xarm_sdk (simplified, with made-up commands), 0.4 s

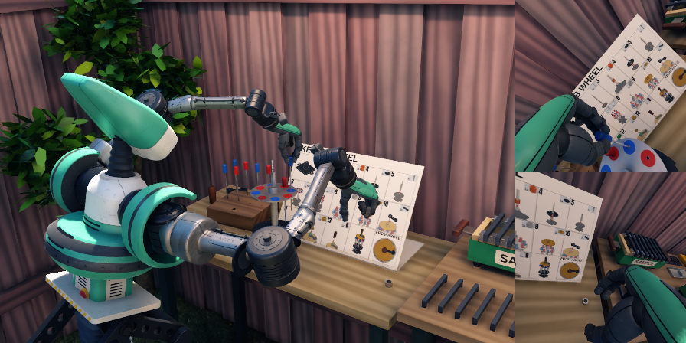R 541 -392 241, 5 16 -99, 94 -34 0, 45, tips 15 17 124, 24 76 125, 7 77 125, -10 40 66, -21 39 60. L 594 -99 316, 4 4 -100, -99 13 -4, 7, tips 15 -36 124, 23 -56 126, 5 -60 126, -10 -40 66, -21 -39 60. Base. Camera -529 -1230 888, 61 70 -36, 74 -67 -5
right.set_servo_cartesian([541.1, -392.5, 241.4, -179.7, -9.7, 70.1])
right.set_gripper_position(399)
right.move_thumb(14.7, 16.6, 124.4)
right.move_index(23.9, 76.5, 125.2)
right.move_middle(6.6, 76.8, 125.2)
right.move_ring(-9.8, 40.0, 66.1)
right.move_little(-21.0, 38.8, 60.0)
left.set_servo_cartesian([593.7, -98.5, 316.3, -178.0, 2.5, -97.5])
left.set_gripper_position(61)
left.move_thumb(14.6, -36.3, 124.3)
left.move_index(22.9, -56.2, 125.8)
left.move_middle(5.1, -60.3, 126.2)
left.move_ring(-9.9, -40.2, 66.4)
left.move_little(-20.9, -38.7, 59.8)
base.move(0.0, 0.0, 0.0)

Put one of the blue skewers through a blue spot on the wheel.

right.set_servo_cartesian([540.8, -392.6, 241.4, -179.7, -9.7, 70.1])
right.set_gripper_position(394)
right.move_thumb(14.8, 16.4, 124.4)
right.move_index(23.6, 76.2, 125.7)
right.move_middle(6.6, 76.8, 125.1)
right.move_ring(-9.9, 40.1, 66.3)
right.move_little(-20.8, 39.2, 59.8)
left.set_servo_cartesian([593.5, -98.5, 261.5, -178.0, 2.5, -97.5])
left.set_gripper_position(0)
left.move_thumb(15.9, -45.3, 122.0)
left.move_index(21.9, -50.9, 123.9)
left.move_middle(4.8, -57.3, 125.4)
left.move_ring(-9.2, -40.2, 65.9)
left.move_little(-21.3, -38.6, 59.8)
base.move(0.0, -0.1, 0.0)
